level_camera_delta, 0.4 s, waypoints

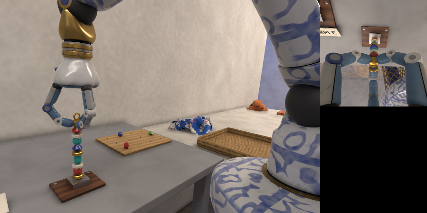R -177 127 417, -1 100 -1, 95 1 32, 13, tips 0 -15 131, 13 7 131, -12 7 132. Base. Camera 272, 1 16 99, 100 -7 0

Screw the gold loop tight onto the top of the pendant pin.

R500502500499532499499t500500500i500500500 B500500500
